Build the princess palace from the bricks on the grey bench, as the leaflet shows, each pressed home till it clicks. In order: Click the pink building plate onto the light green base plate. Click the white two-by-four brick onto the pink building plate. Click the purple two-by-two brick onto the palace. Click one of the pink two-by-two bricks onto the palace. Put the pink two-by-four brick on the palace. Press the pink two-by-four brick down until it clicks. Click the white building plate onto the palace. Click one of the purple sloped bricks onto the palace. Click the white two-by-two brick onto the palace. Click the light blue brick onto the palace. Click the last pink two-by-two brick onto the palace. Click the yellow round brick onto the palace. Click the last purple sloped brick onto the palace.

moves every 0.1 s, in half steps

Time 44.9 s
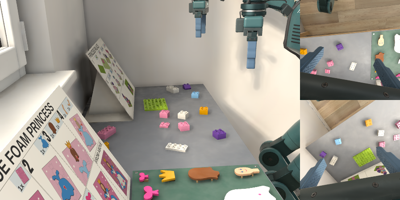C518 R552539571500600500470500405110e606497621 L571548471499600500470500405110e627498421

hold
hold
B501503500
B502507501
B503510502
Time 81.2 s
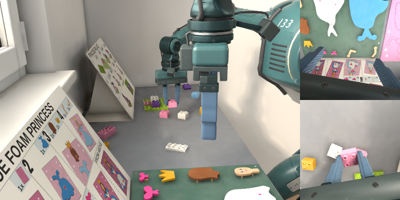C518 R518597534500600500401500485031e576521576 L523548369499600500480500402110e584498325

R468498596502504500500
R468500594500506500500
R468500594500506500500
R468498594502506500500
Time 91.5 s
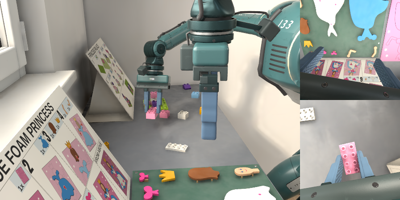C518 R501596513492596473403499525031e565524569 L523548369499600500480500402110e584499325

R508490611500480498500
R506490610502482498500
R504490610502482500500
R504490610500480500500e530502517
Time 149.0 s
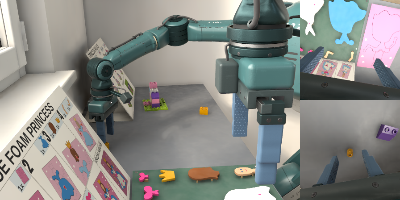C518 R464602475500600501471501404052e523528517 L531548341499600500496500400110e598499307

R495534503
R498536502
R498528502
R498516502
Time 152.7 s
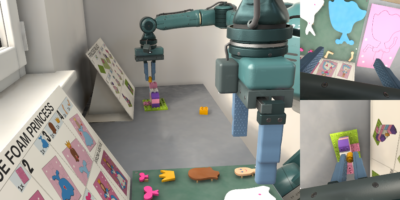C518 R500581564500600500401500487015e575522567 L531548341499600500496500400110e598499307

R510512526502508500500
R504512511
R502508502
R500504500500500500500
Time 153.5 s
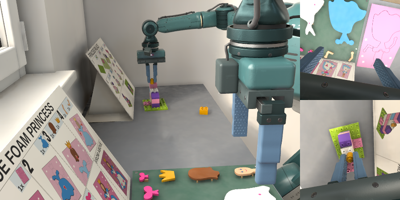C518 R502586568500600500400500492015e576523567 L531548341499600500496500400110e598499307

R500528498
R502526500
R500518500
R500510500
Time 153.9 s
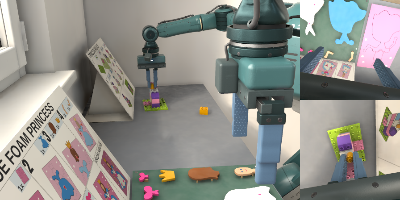C518 R502590568500600500400500492015e576524567 L531548341499600500496500400110e598499307

R500504500
R500504500
R500504500
R500504500
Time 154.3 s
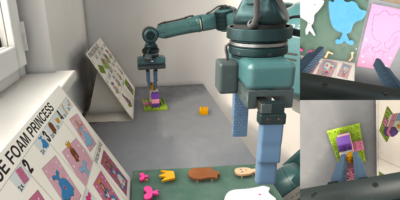C518 R502591568500600501400500492015e576525567 L531548341499600500496500400110e598499307

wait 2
R500506500
R500510500
R500512500
R500512500
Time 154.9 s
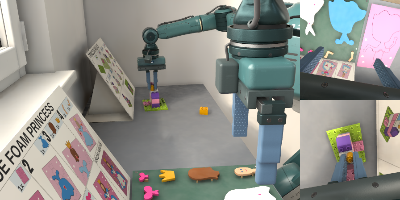C518 R502592568500600501400500492015e576525567 L531548341499600500496500400110e598499307

hold
hold
R500508500
R500502500
hold
R500500500
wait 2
R500500500500500500537
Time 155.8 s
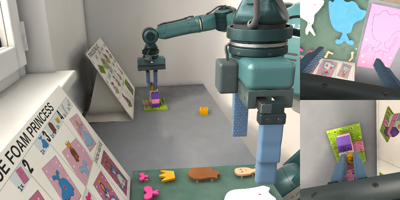C518 R502592568500600500400500492015e576525567 L531548341499600500496500400110e598499307

hold
hold
hold
hold
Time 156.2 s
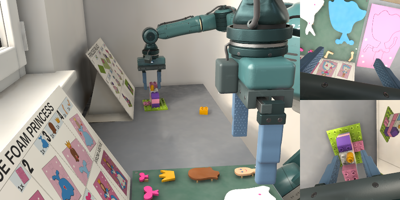C518 R502592568500600500400500492046e576525567 L531548341499600500496500400110e598499307

hold
hold
hold
R499488492
R498466477
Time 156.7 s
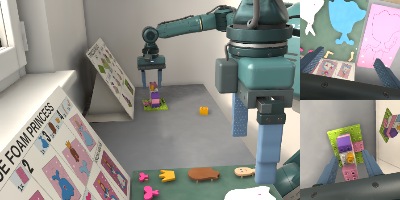C518 R502591568500600500400500492052e576525567 L531548341499600500496500400110e598499307

R496464451500494500500
R491484419500488500500e487488496
R488502399500484500500e471484489
R490510391498482500500
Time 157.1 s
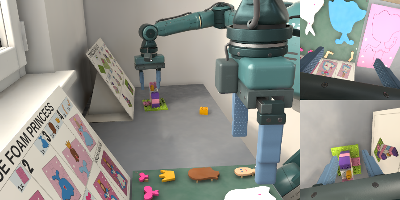C518 R500587549500600501402500482052e573522566 L531548341499600500496500400110e598499307

R489512393498480500500
R489512393498480500500
R489514393500482500500
R487512393500482500500e444484471
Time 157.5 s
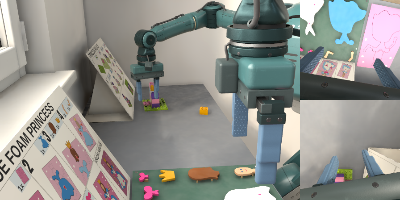C518 R497590525500600501405500468052e563521562 L531548341499600500496500400110e598499307

R483512394498480500500
R477512395498480500500
R466512399500482500500
R455512401500482500500
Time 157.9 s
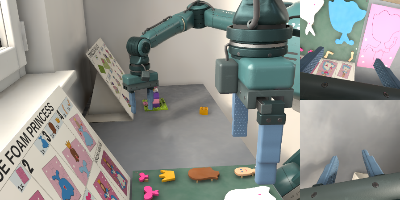C518 R491592502500600501411501455052e547519551 L531548341499600500496500400110e598499307

R453514403498482500500e427502427
R451512403498482500500e434500422
R451512405500480502500
R451512405500480502500
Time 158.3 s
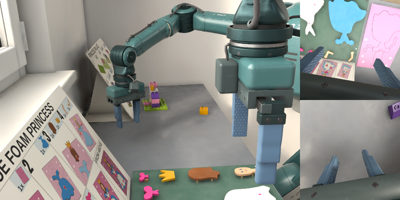C518 R480595481500600501419501442052e532520534 L531548341499600500496500400110e598499307

R451512405500482500500
R451510405500482502500
R454512407500482502500e465520405
R457512416500484502500e473520406
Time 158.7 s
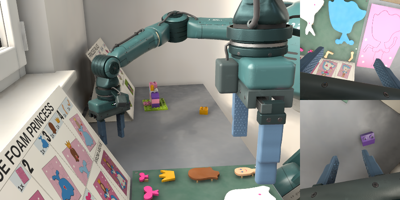C518 R470598460501600501427501432052e522525513 L531548341499600500496500400110e598499307

R464516433500486502500e483520420
R475522455500490502500
R484520475
R493508491498498500500
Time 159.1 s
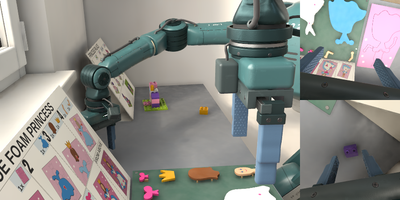C518 R465602451500600500431501427052e519529499 L531548341499600500496500400110e598499307

R498502498
hold
hold
R498518502
R495536503
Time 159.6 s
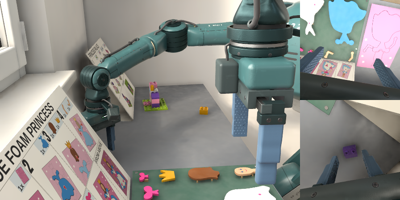C518 R465603451500600500432500427052e519531498 L531548341499600500496500400110e598499307

R496540501
R498530502
R500516500
hold
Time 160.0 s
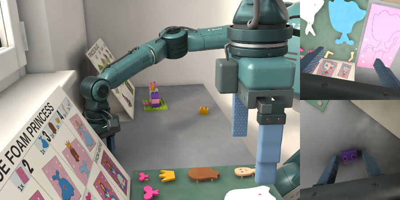C518 R464610452501600500432500427052e520535497 L531548341499600500496500400110e598499307

hold
hold
R498500502500500500460
R500500502500500500460
R500500500500500500460
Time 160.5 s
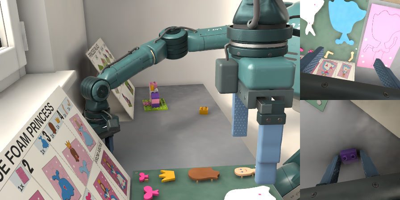C518 R464610452500600500432500427043e520535497 L531548341499600500496500400110e598499307

R500500500500500502462
hold
hold
R501486506
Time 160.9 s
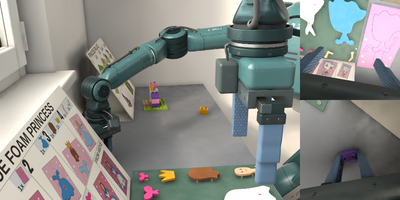C518 R464610452500600500432500427031e520535498 L531548341499600500496500400110e598499307

R505460517
R512448540500506498500e504458549 Le500500500
R523456573500512498500e514454577
R529468596500516498500
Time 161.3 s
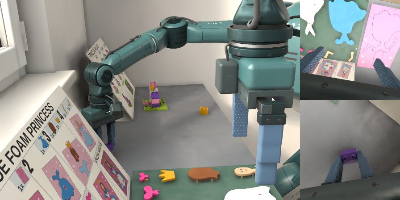C518 R467601461500600500428500430031e521527509 L531548341499600500496500400110e598499307

R532476604500518500500
R532478604500518500500
R532478602500516498500
R532478602500516498500e548476579
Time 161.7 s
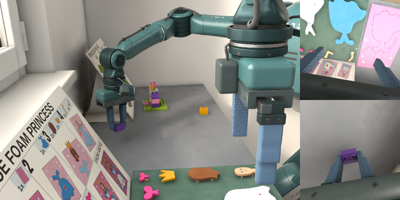C518 R474595484499600500420499440031e529522530 L531548341499600500496500400110e598499307

R532478604502518498500
R532476604502518498500
R530478602500516498500
R530478604500516500500
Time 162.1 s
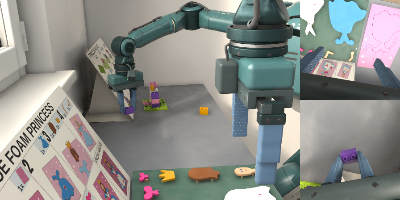C518 R480591504500600500414500450031e542519546 L531548341499600500496500400110e598499307

R532478604500518500500
R532478602500518498500e565494549
R530476602502516500500e558494540
R532478602502516500500e561502538
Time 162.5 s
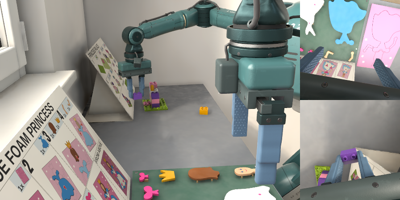C518 R488585529500600500407500463031e556519558 L531548341499600500496500400110e598499307

R532478602500518498500e556504531
R532478604500518498500e554504527
R530478604502516500500
R530476604502516500500
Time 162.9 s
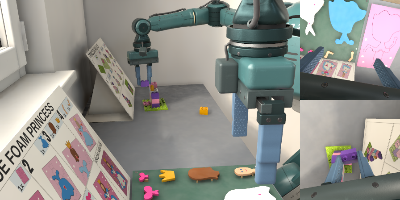C518 R495581552500600500403500475031e568520564 L531548341499600500496500400110e598499307

R532478604500518500500
R531486598500516500500
R528498590502514500500
R520516566502512498500
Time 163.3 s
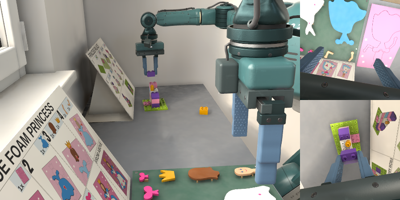C518 R502578574500600500401500487031e576522567 L531548341499600500496500400110e598499307

R511536534500508498500
R502538511500504500500
R500524502
R500510500
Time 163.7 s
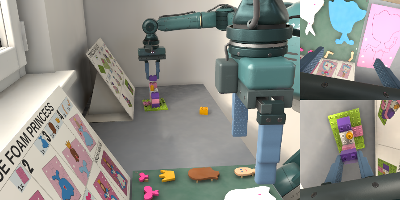C518 R503584578500600500400500491031e577524567 L531548341499600500496500400110e598499307

hold
hold
hold
R500504500
R500508500500502500500
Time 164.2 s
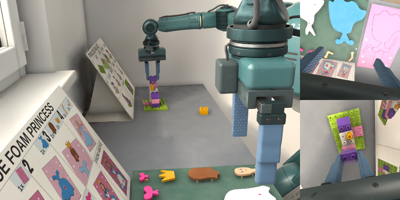C518 R503585578500600500400500491031e577524567 L531548341499600500496500400110e598499307

R500508502
R500506500
R500504500
R500504500
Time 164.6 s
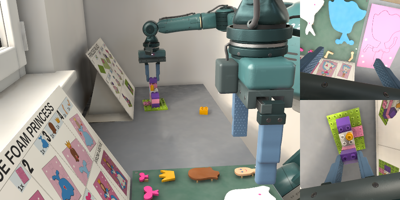C518 R503586578500600500400500492031e577525567 L531548341499600500496500400110e598499307

R500504500
R500504500
R500504500
hold
hold
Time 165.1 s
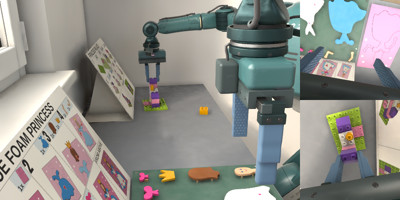C518 R503587578500600500400500492031e577525567 L531548341499600500496500400110e598499307

R500508500e496496499
R500514500e496496499
R500520500e498502500
R500522500500500500500e498502500
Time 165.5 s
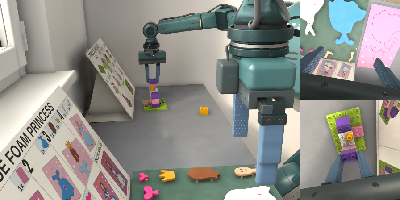C518 R503588578500600500400500492031e576524567 L531548341499600500496500400110e598499307

hold
hold
R500510500
R500504500
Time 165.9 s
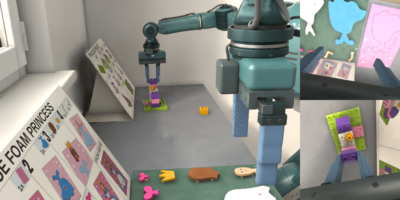C518 R503588578500600500400500492031e576524567 L531548341499600500496500400110e598499307

R500502500
R500500500
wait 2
R500500500500500500521
hold
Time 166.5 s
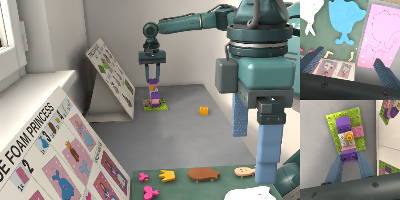C518 R503588578500600500400500492036e576524567 L531548341499600500496500400110e598499307

hold
hold
hold
hold
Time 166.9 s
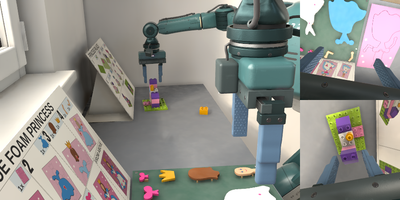C518 R503588578500600500400500492052e576524567 L531548341499600500496500400110e598499307

R501484496
R503456492
R508432479
R515418458
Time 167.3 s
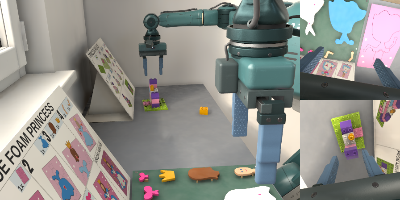C518 R504577575500600500400500492052e578523568 L531548341499600500496500400110e598499307

R519418444
R520428442
R518448450
R516470462
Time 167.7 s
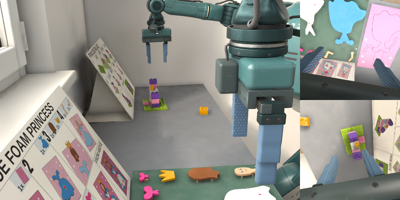C518 R509563563499600500400500492052e582522568 L531548341499600500496500400110e598499307

R510488475
hold
R501500496
hold
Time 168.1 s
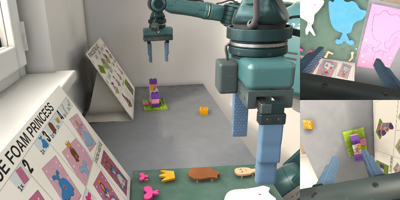C518 R509562561500600500400500492052e582522568 L531548341499600500496500400110e598499307

hold
R506494477
R512486451
R518478430
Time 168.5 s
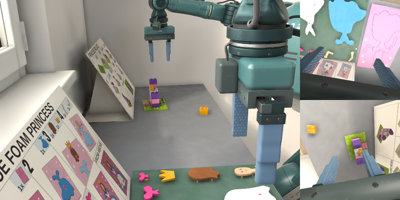C518 R511560556500600500400500492052e583521568 L531548341499600500496500400110e598499307

R521474418e496486497
R522474414e494482497
R522474414
R521476420
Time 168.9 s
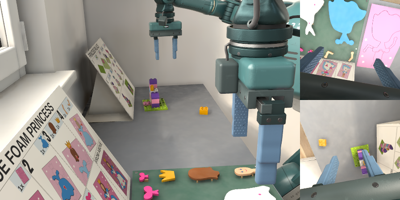C518 R515555537500600501400500492052e581518568 L531548341499600500496500400110e598499307

R517480432
R513484445
R511488459
R506492477
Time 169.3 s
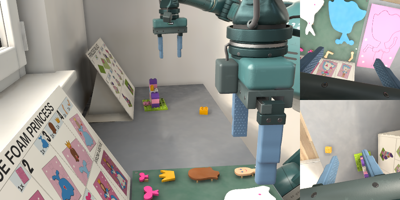C518 R519551524500600501400500492052e578515566 L531548341499600500496500400110e598499307

hold
hold
hold
hold
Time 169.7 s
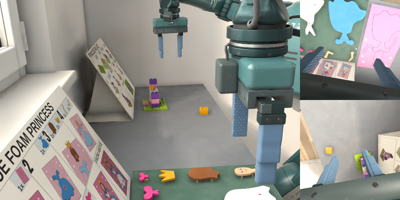C518 R519551524500600500400500492052e577515566 L531548341499600500496500400110e598499307

hold
hold
hold
hold
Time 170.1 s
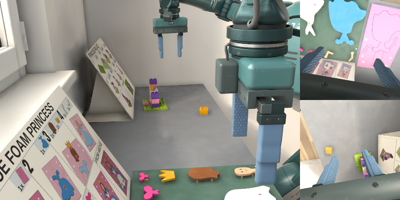C518 R519551524500600500400500492052e577515566 L531548341499600500496500400110e598499307

done
